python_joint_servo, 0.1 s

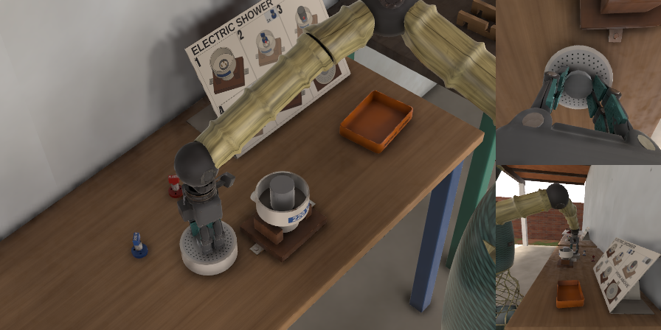R joints 112 -1 66 91 -67 -67 9, 655 260 66, 1 0 -100, -96 29 -1, 45. Torso joints 545. Camera -161 826 1388, 51 -43 -75, -69 -72 -5
arm.servo_j([1.953, -0.019, 1.147, 1.582, -1.167, -1.167, 0.161])
arm.gripper.move(0.045)
torso.move(0.545)

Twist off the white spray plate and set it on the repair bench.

arm.servo_j([1.950, -0.021, 1.139, 1.582, -1.165, -1.160, 0.206])
arm.gripper.move(0.035)
